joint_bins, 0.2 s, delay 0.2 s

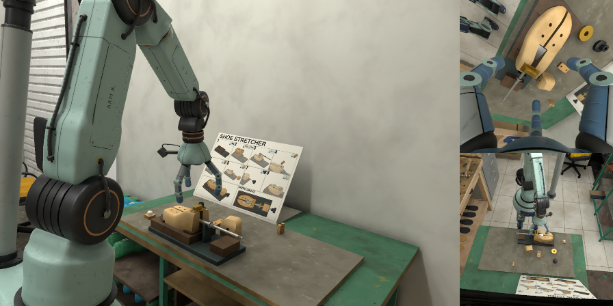R joints -17 1 123 -4 42 13, 365 110 167, 12 2 -99, 99 12 12, 110, tips 0 -64 146, 54 31 146, -54 31 146. Torso joints 283. Base. Camera -269 -555 465, 75 64 -20, 66 -75 5

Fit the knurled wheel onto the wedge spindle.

122 129 126 126 117 112 142 128 132 128 123 125 128 133 125 128 128 128 128 128
